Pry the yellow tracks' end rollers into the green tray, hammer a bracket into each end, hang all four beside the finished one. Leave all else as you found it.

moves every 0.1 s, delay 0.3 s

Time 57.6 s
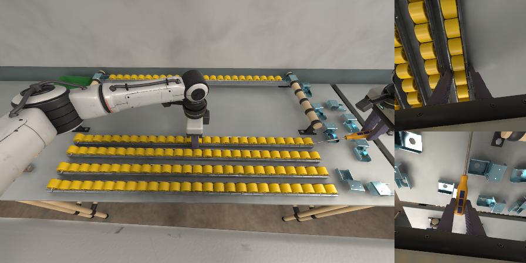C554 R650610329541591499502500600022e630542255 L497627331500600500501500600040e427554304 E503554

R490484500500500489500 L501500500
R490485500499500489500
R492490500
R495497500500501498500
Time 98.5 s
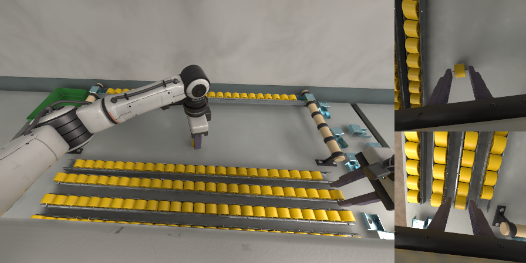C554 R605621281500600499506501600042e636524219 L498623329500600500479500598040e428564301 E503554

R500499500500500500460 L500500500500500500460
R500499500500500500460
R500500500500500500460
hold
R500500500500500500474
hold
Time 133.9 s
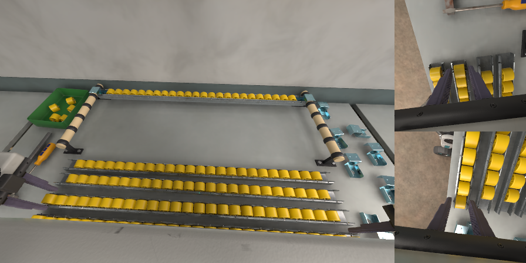C554 R604622251500600500505500600042e627503201 L388621278500600500505500600039e364518216 E503554

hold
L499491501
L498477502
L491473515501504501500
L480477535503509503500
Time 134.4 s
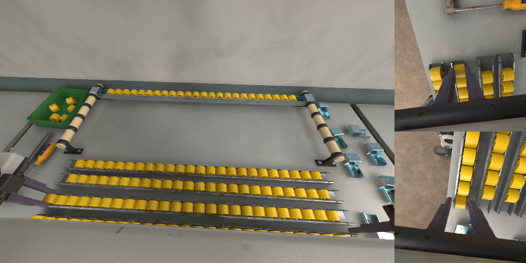C554 R604622251500600500505500600042e627503201 L388621278500600500505500600024e364518216 E503554

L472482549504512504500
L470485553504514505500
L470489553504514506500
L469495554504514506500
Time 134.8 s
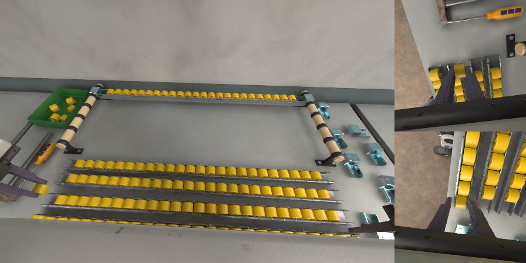C554 R604622251500600500505500600042e627503201 L382610288498600502514498599025e363520219 E503554

L468499555505514506500
L468500555505514507500
L468500555504514507500
L468500555504514508500
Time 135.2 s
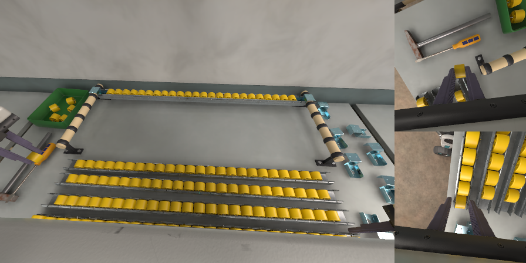C554 R604622251500600500505500600042e627503201 L368607311492599509535495594024e361529234 E503554

L468500555504514508500
L467499556504514508500
L468504555503514508500
L469512552503513509500e521512545
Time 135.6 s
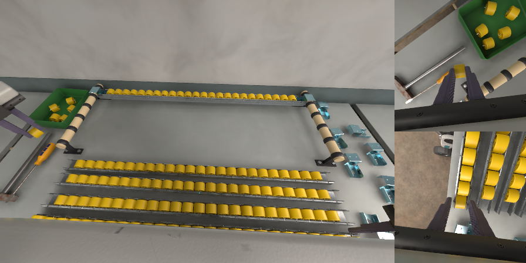C554 R604622251500600500505500600042e627503201 L355606335486598516554494584024e364538251 E503554

L475521543503511508500
L481527531502508506500
L488530517502504504500
L494528507
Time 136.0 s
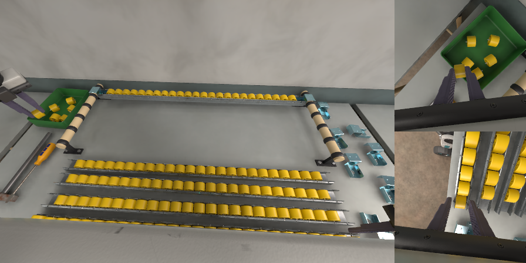C554 R604622251500600500505500600042e627503201 L342610357480595522570498571024e373544270 E503554

L498520501
L500509500
hold
hold
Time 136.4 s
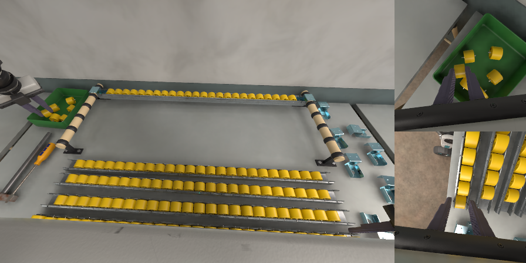C554 R604622251500600500505500600042e627503201 L338622363477594525574500568024e378549276 E503554

hold
hold
hold
L500500500500500500516
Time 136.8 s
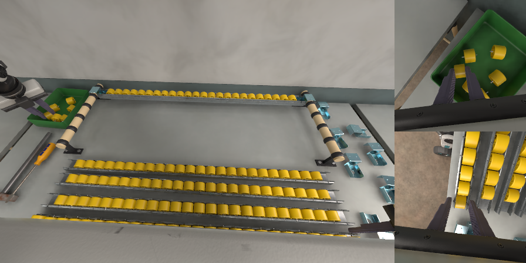C554 R604622251500600500505500600042e627503201 L338623363477594525574500568024e378549276 E503554

hold
hold
hold
hold
hold
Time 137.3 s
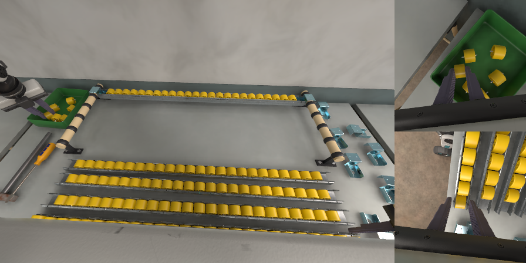C554 R604622251500600500505500600042e627503201 L338623363477594525574500567034e378549276 E503554

L500492500
L501476499
L505465490500498499500
L512465473499495496500
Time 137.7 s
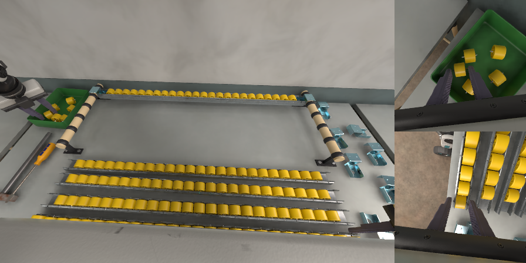C554 R604622251500600500505500600042e627503201 L338622363477594525574500567040e377548276 E503554

L518473459498492494500
L522485452498490493500
L524495449498489492500
L525501448497489492500
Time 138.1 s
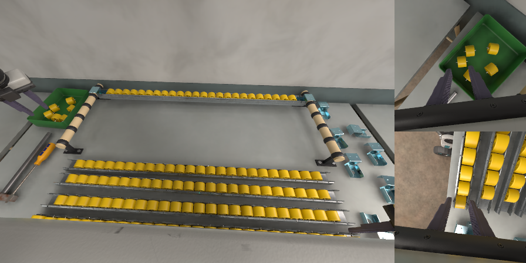C554 R604622251500600500505500600042e627503201 L343608353480595523569497572040e369542264 E503554

L526505447497489492500
L526507446496489492500
L526506446496488492500
L526506447496488492500e498478464
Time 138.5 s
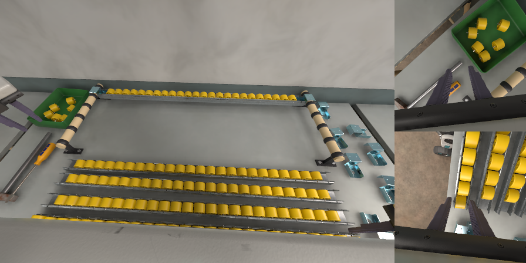C554 R604622251500600500505500600042e627503201 L353607331486597518556493583040e362535244 E503554

L526506446496488493500e501479463
L526505447496489493500e503481463
L526505447496489493500
L525506447496488493500
